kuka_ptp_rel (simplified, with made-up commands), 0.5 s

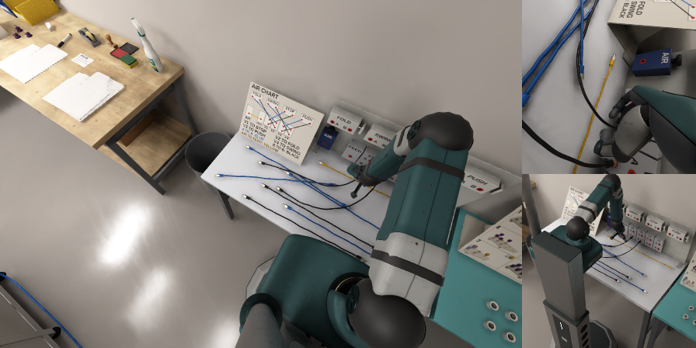R joints -6 68 103 -24 -62, 583 34 933, 25 -51 -83, 56 77 -30, 13, tips 17 27 107, 17 67 108, 7 43 74. Torso joints 915. Base. Camera -6 204 1846, 38 22 -90, 50 -86 0

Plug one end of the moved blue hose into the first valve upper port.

PTP_REL {A1 -4.06, A2 6.38, A3 1.28, A4 -16.57, A5 22.02}
